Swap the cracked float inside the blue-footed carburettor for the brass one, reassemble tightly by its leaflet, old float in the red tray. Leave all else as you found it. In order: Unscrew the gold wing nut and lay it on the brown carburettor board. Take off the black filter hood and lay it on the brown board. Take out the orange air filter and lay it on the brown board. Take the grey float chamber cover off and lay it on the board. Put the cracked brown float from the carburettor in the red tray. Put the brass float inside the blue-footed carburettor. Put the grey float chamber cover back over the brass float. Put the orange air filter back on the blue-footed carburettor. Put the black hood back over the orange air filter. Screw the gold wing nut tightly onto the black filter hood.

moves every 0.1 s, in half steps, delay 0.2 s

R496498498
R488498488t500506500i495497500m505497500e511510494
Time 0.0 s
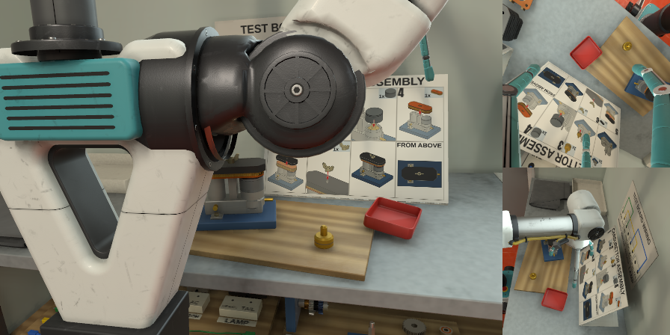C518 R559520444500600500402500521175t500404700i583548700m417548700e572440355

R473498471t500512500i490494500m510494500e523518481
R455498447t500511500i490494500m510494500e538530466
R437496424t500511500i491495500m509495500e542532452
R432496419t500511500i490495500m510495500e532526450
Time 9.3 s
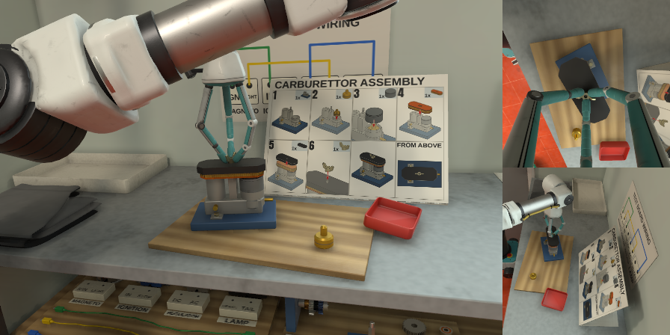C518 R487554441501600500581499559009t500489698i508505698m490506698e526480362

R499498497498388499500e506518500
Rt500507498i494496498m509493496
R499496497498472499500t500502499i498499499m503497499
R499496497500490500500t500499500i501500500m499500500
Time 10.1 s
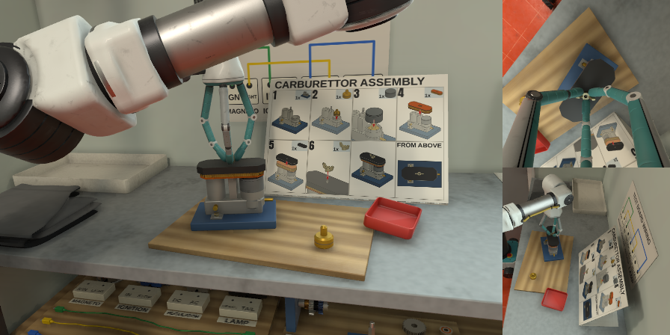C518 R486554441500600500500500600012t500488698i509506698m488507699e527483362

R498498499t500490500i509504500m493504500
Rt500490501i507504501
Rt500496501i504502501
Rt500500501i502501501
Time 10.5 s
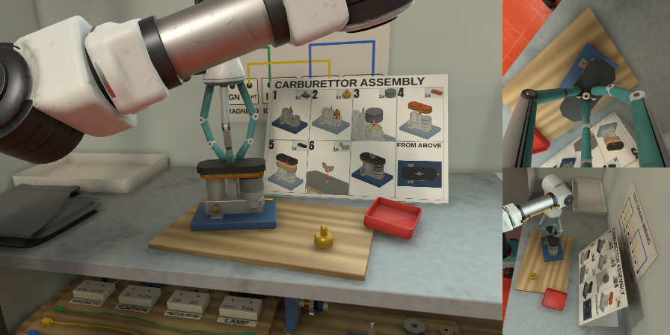C518 R487554441500600500500500600026t500480698i515509698m483510699e527483362

Rt500502500
Rm499500501
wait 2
R498498499500550500500
R498498499500600500500
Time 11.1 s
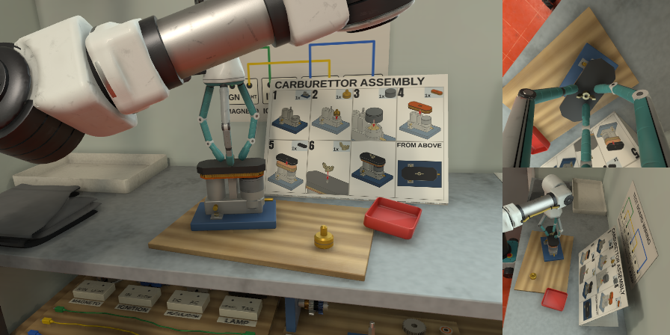C518 R487554441500600500500500600034t500476699i520512700m479512700e527483362

R498496499500638500500
R496496498500654500500e499494493
R496496498500660500500
R496498498500662500500
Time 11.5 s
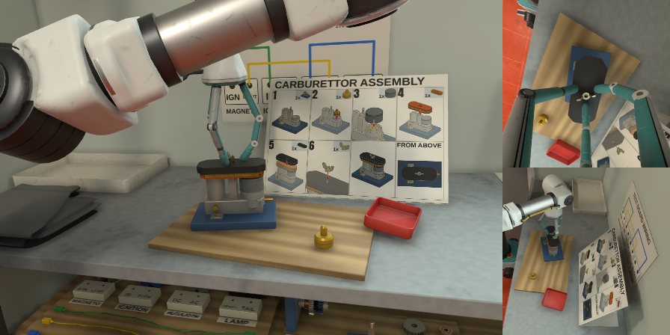C518 R487554441500600500549500587034t500476699i520512700m479511700e526482362

R498498499501662498500
R497498497501664498500e499494493
R497498497500664500500
R496498498500664500500
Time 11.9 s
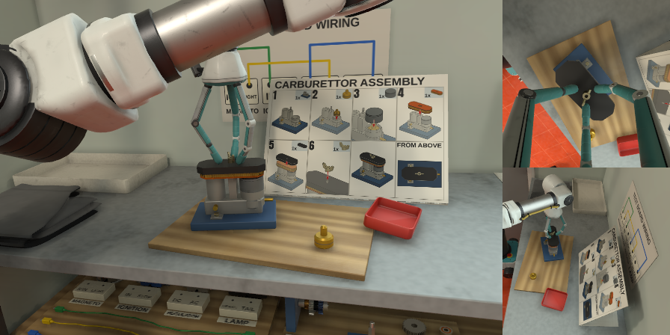C518 R487554441500600500599500517034t500476699i520512700m479511700e525479361

R498498499500664500500
R498496499501664498500e494486493
R498496499501662498500
R496498498501662498500
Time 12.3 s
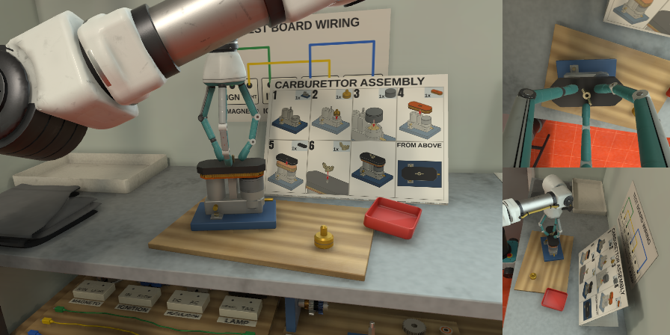C518 R487554441500600500574500433034t500476699i520512700m479511700e524477361

R496498498500662500500
R496498498500664500500e492480494
R499498497500664500500
R499498497500664500500
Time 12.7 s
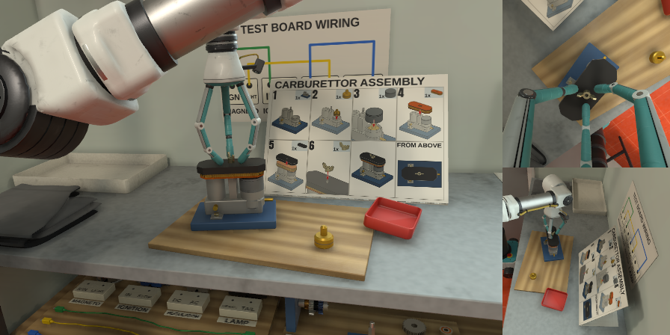C518 R487554441500600500495500400034t500476699i520512700m479511700e523473360

R498496499501664498500
R496496498501662498500e482466497
R496498498500662500500
R496498498500664500500t500502500i497498500m503499500
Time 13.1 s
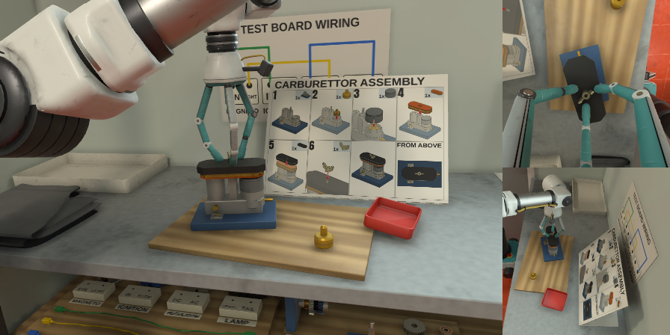C518 R487554441500600500419500442034t500476699i520512700m479511700e520468360

R499498497500664500500t500508500i493495500m508496500
R498496499500656500500t500512500i489494500m511494500
R498498499500614500500t500507500i499500500m505497500e479470498
R499498497500566500500t500499499i498499498m504495497
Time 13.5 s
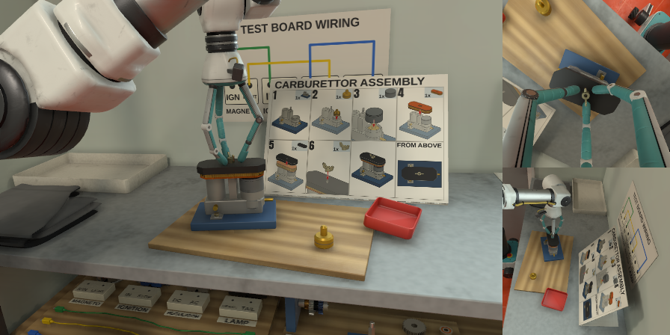C518 R486554441500600500404500527023t500482699i515508700m484510700e516460359

Rt500503497i494496496m508491495
R497498497500502500500t500506496i489493495m512492494
R496496498500452500500t500502499i495497498m505498498
R496496498500402500500t500503500i494496499m506498499
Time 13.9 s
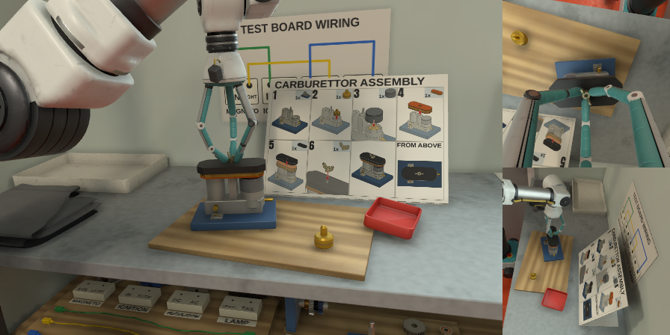C518 R487554441500600500421500561012t500487698i510506698m489505698e513455359

R496496498500364500500t500504500i493495498m508498498
R497498497500348500500t500503499i495496498m508501498
R496498498500340500500t500504499i493495498m510500498
R496498498500338500500e532556501
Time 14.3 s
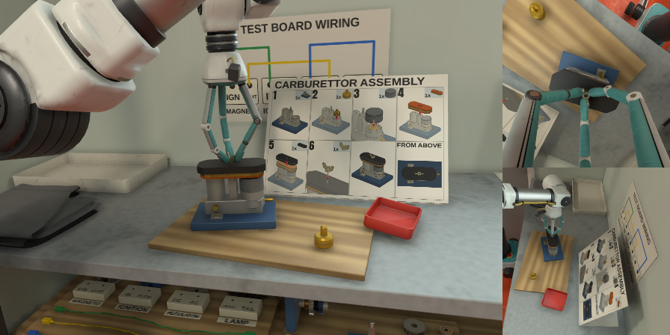C518 R487554441500600500401500515011t500488698i509506698m489503698e516459359

R498496499500336500500t500505499i493494497m511500497
R498498499500336500500i492494497
R499498497500336500500t500506498i490493496m511500497
R496498498500338500500t500503499i492494497m510501498
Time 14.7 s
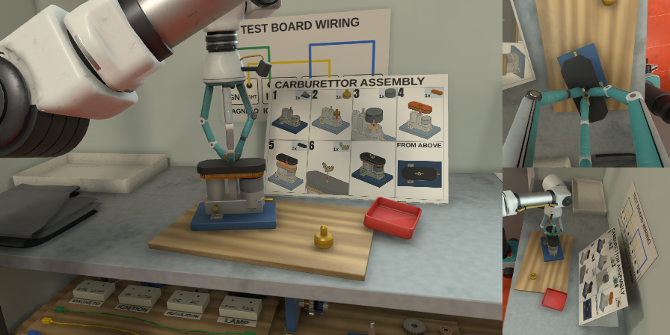C518 R487554441500600500426500433010t500488698i510506699m489503698e520467360

R496498498502338501500
R496498498502336501500m510502497e518542499
R497498497500336500500
R498498499500336500500i491494496
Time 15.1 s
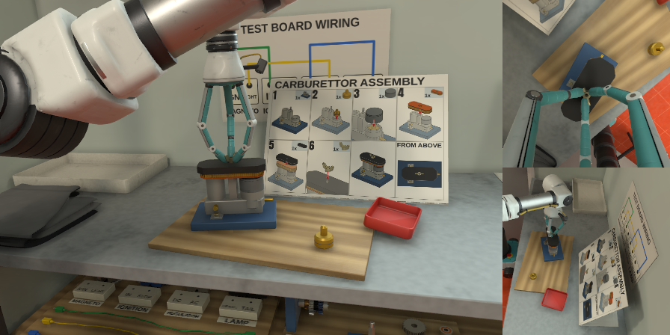C518 R487554441500600500506500400010t500488698i510506699m490504699e522472360

R498498499500336500500
R498498499500336500500
R498498499502336501500e512530498
R498498499500336500500
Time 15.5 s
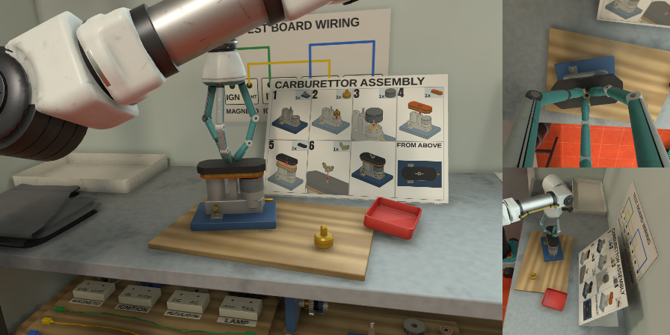C518 R487554441500600499582500442010t500489698i510506699m490504698e524476361

R498498499500336500500
R496498498500336500500e510526498
R496496498500336500500i491494496m511501497
R498498499500336500500t500504499i489493496m513500497
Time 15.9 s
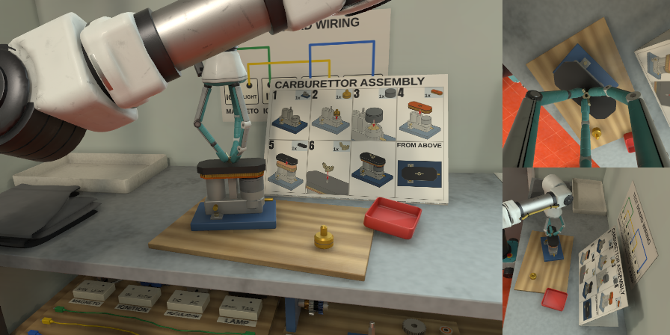C518 R487554441500600500596500528010t500489698i510506698m489504698e525479361

R498498499500336500500t500503499i491494496m512501497
R496498498500346500500m511502497e506522500
R496498498500386500500i490494496m512501497
Ri492495497m510500497
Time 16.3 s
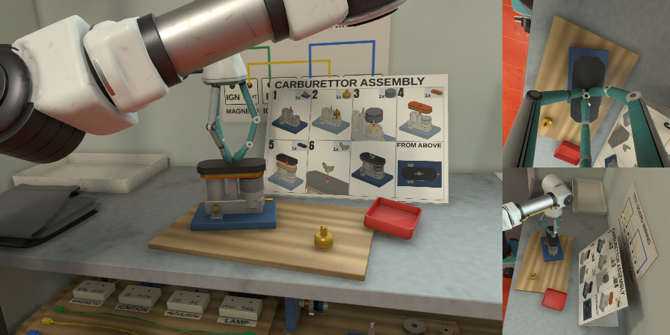C518 R487554441500600500538500593010t500489698i510506698m490504698e526482361

Rt500501500i497498499m503500499
Rt500499500i501500500m499500500
Rt500498500i501500500m499501500
Rt500498500i502501500m499502500
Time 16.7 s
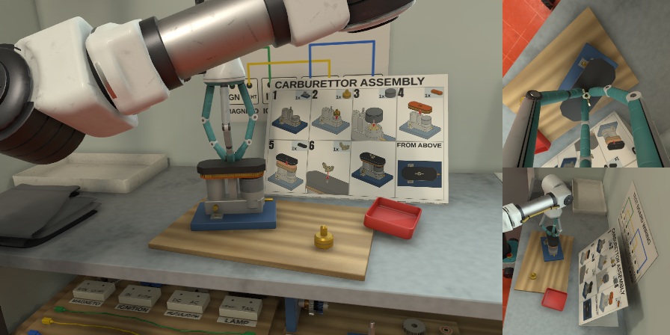C518 R487554441500600500501500600010t500489698i510506698m489504698e527483362

Rt500497500i502501500m499502500
Rt500494500i506504500m494505500
Rt500493501i507504501m492508501
Rt500494501m492507501
Ri503502500m497503500
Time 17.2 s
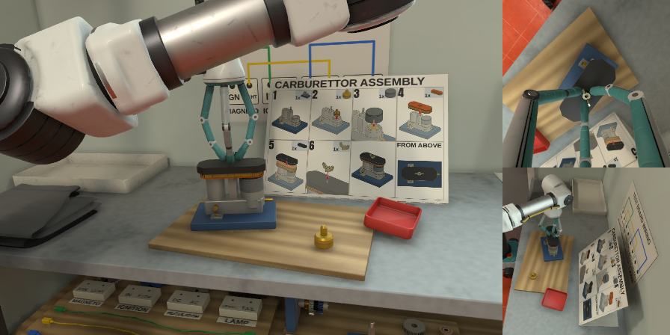C518 R487554441500600500500500600019t500484698i514508699m485506698e527483362

Rt500498501i502501500
Rm501499500
hold
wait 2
R498496499500548500500
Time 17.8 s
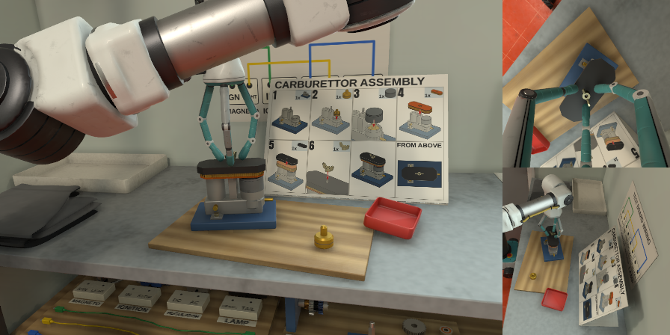C518 R487554441500600500500500600034t500477700i520511699m479512699e527483362

R498496499500598500500
R498496499500638500500e499498497
R498498499500654500500
R498498499500660500500
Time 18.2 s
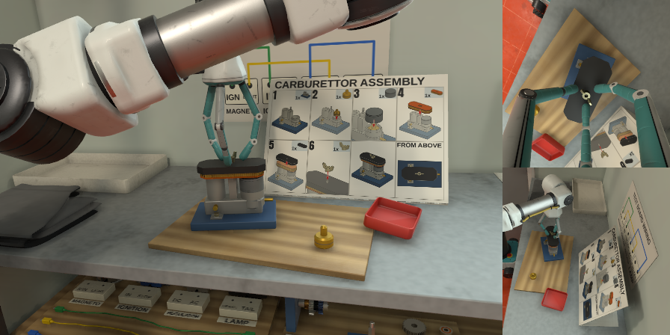C518 R487554441500600500530500596034t500477700i520511699m479511699e527483362

R496498498500662500500
R496498498500664500500
R496498498501664498500e498492495
R496498498500664500500
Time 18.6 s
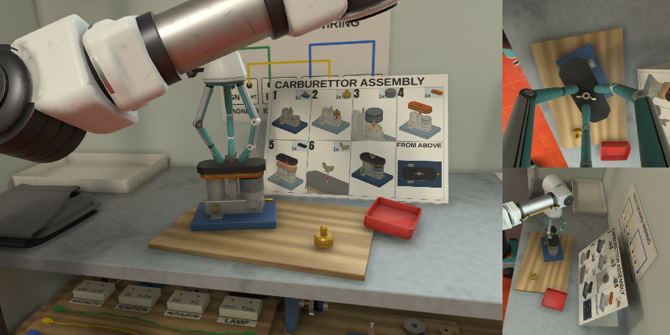C518 R487554441500600500592500539034t500477700i520511699m479511699e526481361

R498496499500664500500
R498496499500664500500
R498496499501664498500e494484493
R496498498501662498500
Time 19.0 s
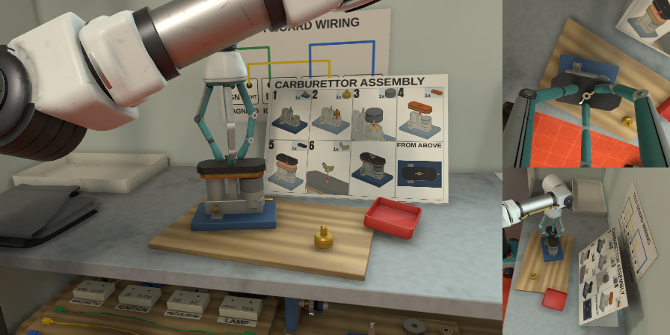C518 R487554441500600500588500452034t500477700i520511699m479511699e525478361

R496498498500662500500
R496498498500664500500e492480494
R497498497500664500500
R498498499500664500500
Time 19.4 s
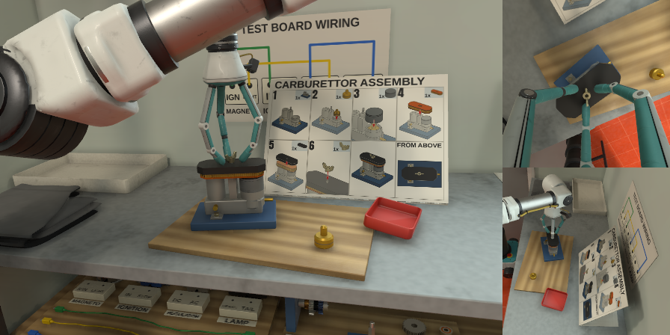C518 R487554441500600500517500402034t500477700i520511699m479511699e524474360

R497496497500664500500e489478495
R498496499500664500500
R498498499500664500500
R498498499500662500500
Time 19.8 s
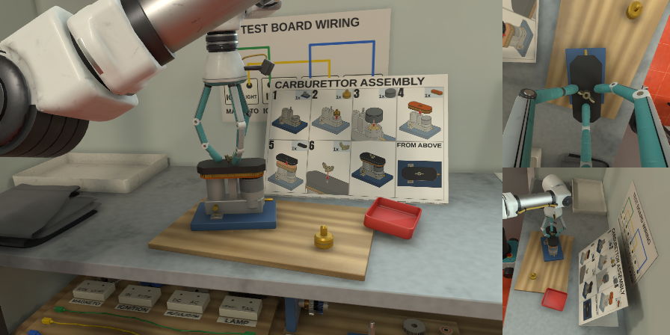C518 R487554441500600500442500418034t500477700i520511699m479511699e521469360

R496498498498662499500t500503500i498499500m502499500
R496496498498664499500t500509500i493496500m507497500e472454499
R498496499500656500500t500512500i490494500m510495500
R498496499500614500500t500506500i491495500m510495500
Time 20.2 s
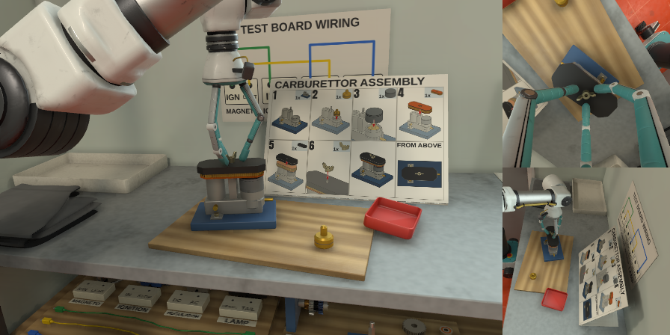C518 R487554441500600500400500505030t500479700i519511699m481511699e518463359

R499498497501566498500t500505499i501501499m504498500
Rt500503499i498498499
R497498497500502500500t500506498i494496498m504497498
R496496498500452500500t500509497i487492496m510493496
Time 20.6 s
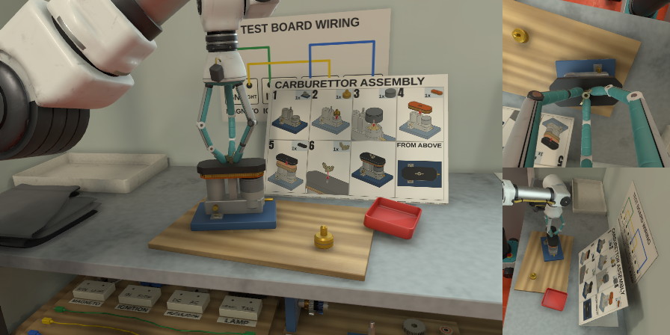C518 R487554441500600500420500560014t500488700i514508699m490507699e513456360

R496496498500402500500t500512496i487492495m513491494
R496496498500364500500i491492496e538558498
R496496498500348500500i492490496m513493495
R499496497500340500500i493489496
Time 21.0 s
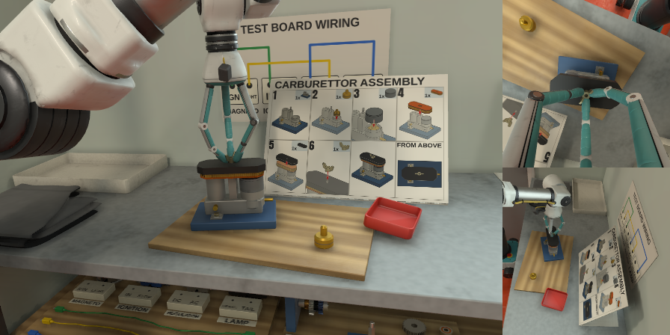C518 R487554441500600500406500535009t500489699i508508699m490504699e514458359

R499496497500338500500m513494495
R497496497500336500500
R498496499500336500500
R498496499500336500500i493488496e522544500
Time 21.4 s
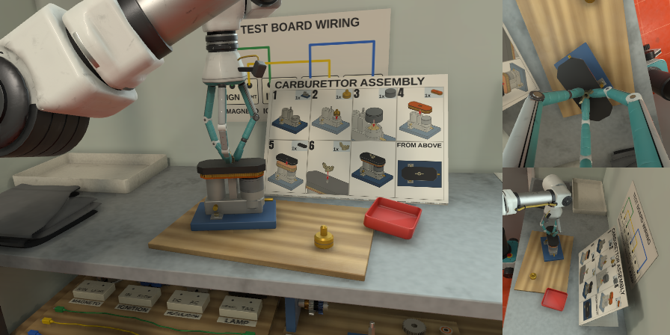C518 R487554441500600500413500451009t500489699i508508699m491504699e520466360

R498496499500336500500
R498498499500338500500
R498496499500338500500i493487496m513494495
R498496499500336500500
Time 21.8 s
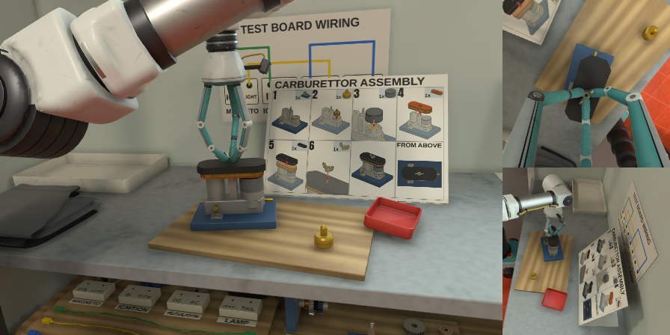C518 R487554441500600500484500401009t500489699i508508699m491504699e522472360

R498496499502336501500e514534497
R498498499502336501500
R498496499502336501500t499511496i493486495
R497496501500336500500e511528500
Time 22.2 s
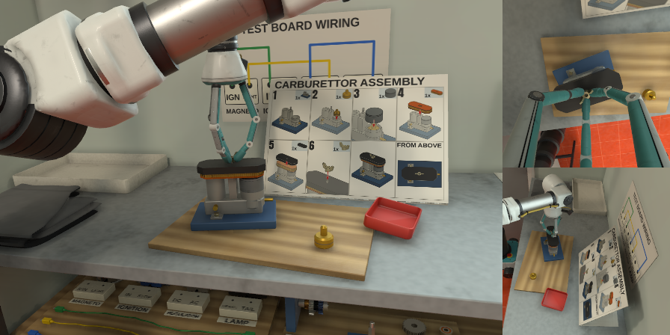C518 R487554441500600499558499419009t500489699i509507699m491505699e524475361

R497496501500336500500
R497496501500336500500
R496496500500336500500
R496496500500336500500
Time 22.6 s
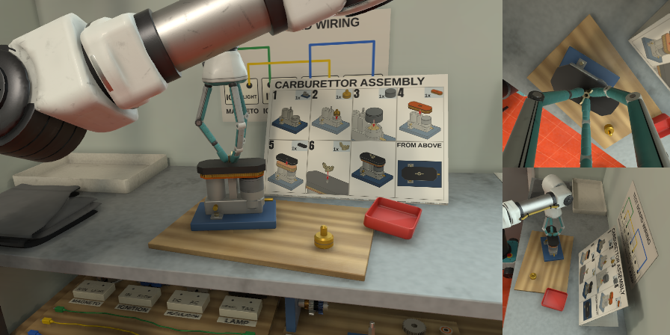C518 R487554441500600500600500506009t500489699i509506699m491505699e525479361

R496496500500336500500e508524501
R496496500500336500500
R494496498500344500500
R494496498500386500500
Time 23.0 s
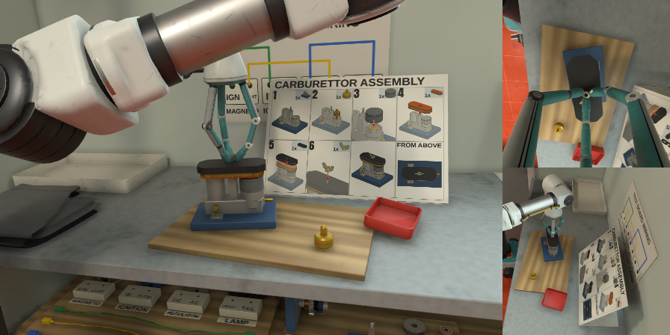C518 R487554441500600500557500582009t500489699i509506699m491505699e526481361

Rt499509498i495491497m509496497
R494496498500472500500t500503499i498497499m503498499
Rt500499500i501500500m499500500
Rt500499500i501500500
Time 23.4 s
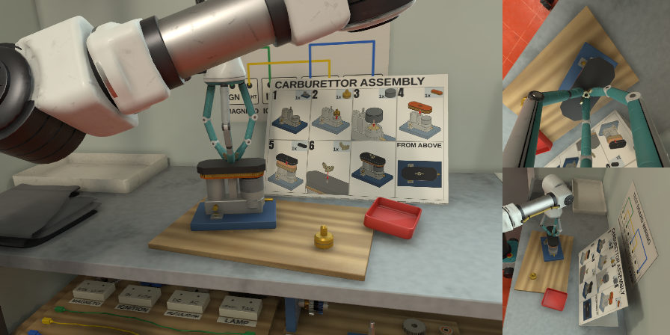C518 R487554441500600500502500600009t500489700i510506699m491505699e527483362

Rt500498500i502500500m499501500
Rt500498500i503500500m499501500
Rt500495500i507502500m495503500
Rt500491500i512504500m492505500
Ri512504500m493505500
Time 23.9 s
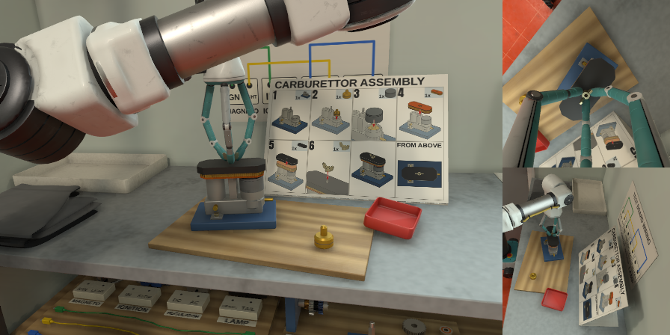C518 R487553441500600500499500600014t500486700i511508699m489506699e527483362

Ri504502500m496503500
Ri499500500m498501500
hold
hold
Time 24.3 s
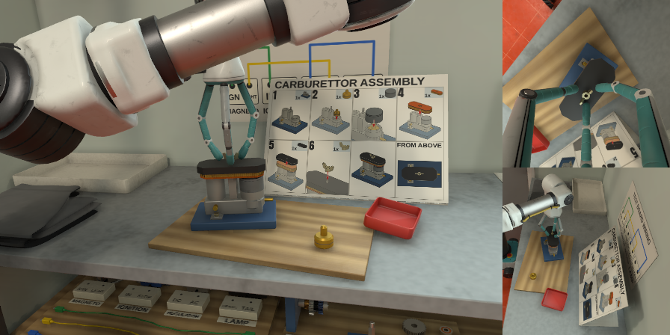C518 R487553441500600500499500600035t500477700i523513699m481511699e527483362

R498498499500550500500
R498498499500600500500e502504496
R498498499500640500500
R497498497500654500500
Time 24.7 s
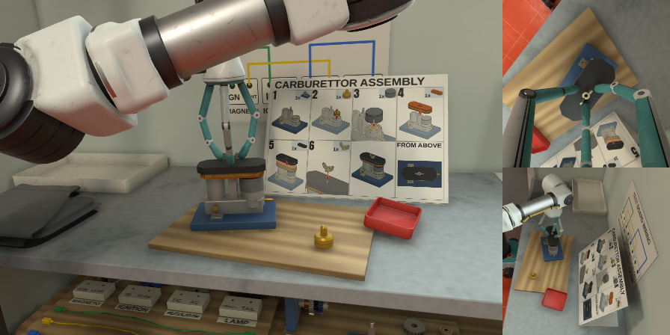C518 R487554441500600500505500600034t500477700i521512699m480512699e527483362

R497498497500660500500
R496496498500662500500
R498498499500664500500e498494495
R498498499500664500500
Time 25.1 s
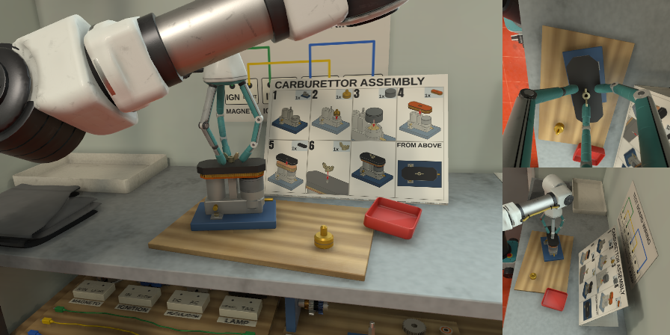C518 R487554441500600500574500567034t500477700i521512699m480512699e526481361

R498498499500664500500
R496498498500664500500
R496496498501662498500e496490494
R496498498501662498500
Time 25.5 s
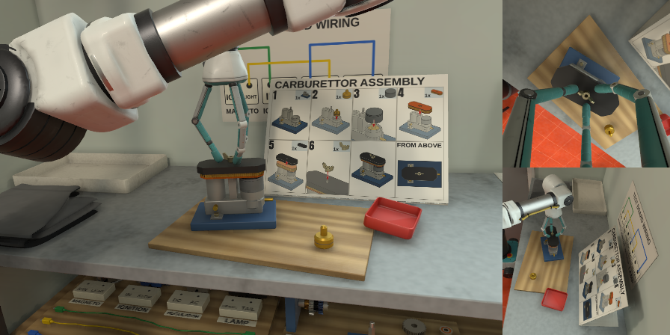C518 R487554441500600500599500483034t500477700i521512699m480512699e525479361

R499498497500664500500
R499498497500664500500
R496496498500664500500e493482495
R496496498498664499500
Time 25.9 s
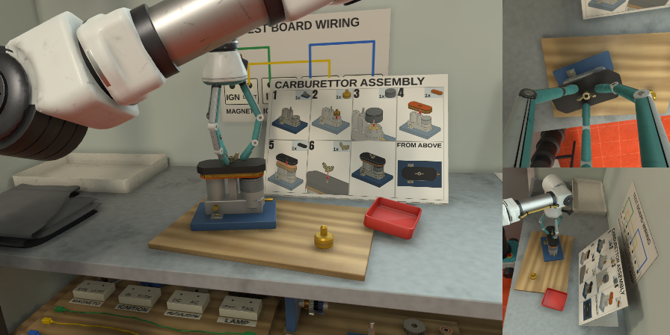C518 R487554441500600500549500413034t500477700i521512699m480512699e524476360

R496496498500664500500
R498498499500664500500
R498498499500662500500
R498498499500662500500e484472496
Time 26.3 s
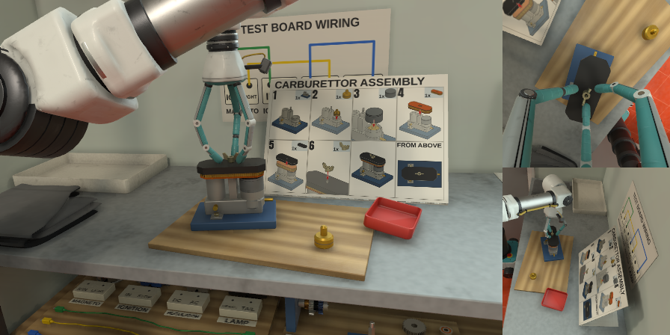C518 R487554441500600500473500404034t500477700i521512699m480512699e522471360

R496498498498664499500
R497498497498664499500t500503500i499499501m502499500
R498496499500664500500t500509500i494496501m507496500
R496496498500656500500t500512500i490494500m510494500e473458497
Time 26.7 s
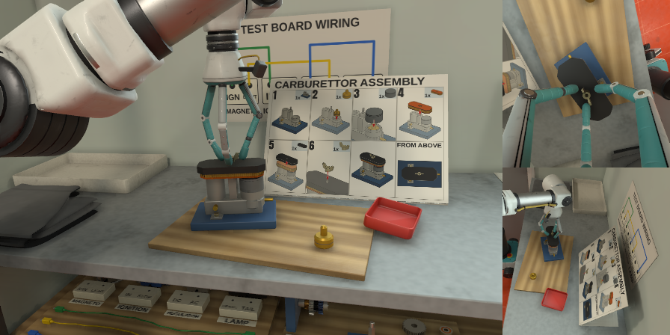C518 R487554441500600500408500461034t500477700i521512699m480512699e519466359

R496496498500614500500t500501500i493496500m505497500
R496498498500566500500t500504497i497499498m502499498
Rt500507496i495497496m505497496
R498498499500502500500t500513497i489494496m511494496
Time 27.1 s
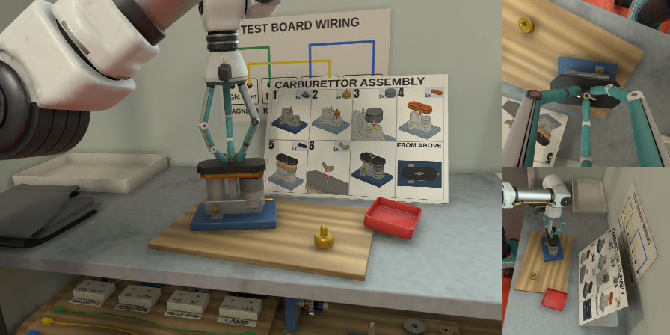C518 R487554441500600500415500552016t500483701i512507700m488507699e515458359

R498496499500452500500t500507499i494497499m505497499
R498496499500402500500t500506499i494497499m506496499
R498498499500364500500t500507498i493496497m508495497
R498498499500346500500t500508498i492495497m510494497e536558498
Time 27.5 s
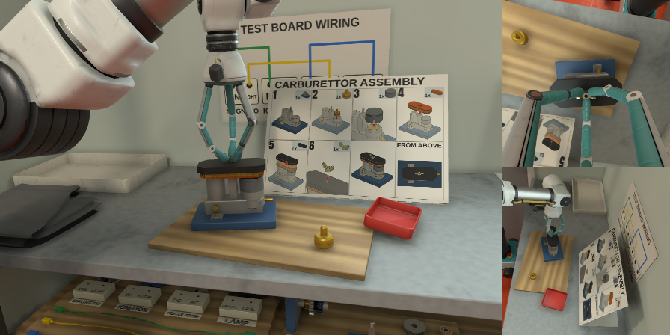C518 R487554441500600500418500557010t500488698i509505698m490506698e514457359

R497498501502338501500t500509497i491494496m511493496
R497498501502336501500t500509497i490494496m512493495
R497498501502336501500
R498496499501336498500
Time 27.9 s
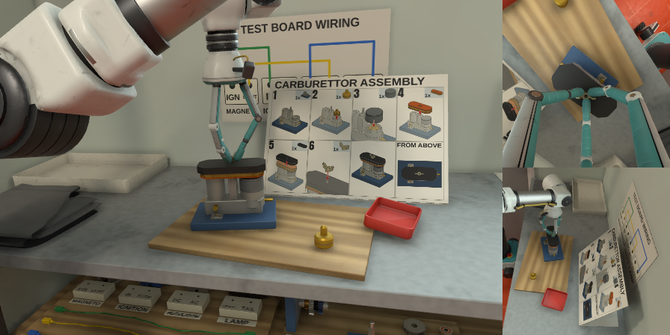C518 R487554441500600500402500482009t500489699i509505698m490506698e519465359

R496498500501336498500e521544502
R496496498501336498500m510491495
R496498498500338500500t500506498i495496498m506494497
R496498498500338500500t500507498i493496497m508493497
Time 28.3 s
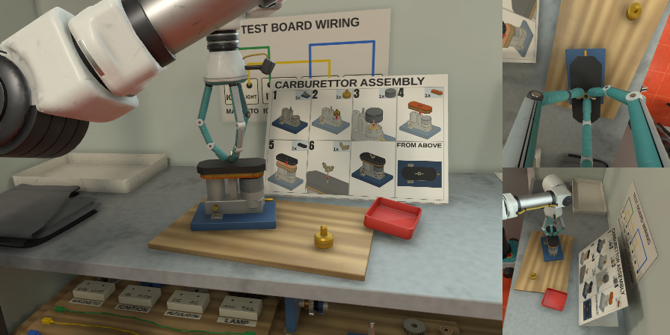C518 R487554441500600500452500412009t500489698i509505698m491507698e522471360

R496498498500336500500t500506498i495497498m507494497
R496498498500336500500t500507498i493496498m509493497
R496498498500336500500t500508498i492495497m510493496e513532499
R496498498500336500500t500509497i491494496m512492495
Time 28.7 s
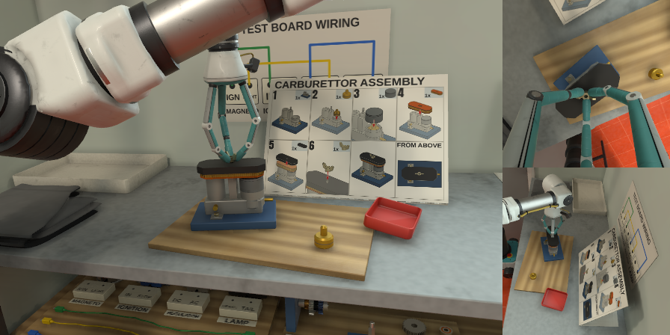C518 R487554441500600500539500408010t500489698i509505698m490506698e524475360

R497498497500336500500
R497496497500336500500
R497498497500336500500t500508497i494495497m509493496e509528499
R497498497500336500500t500509497i492495497m510492496
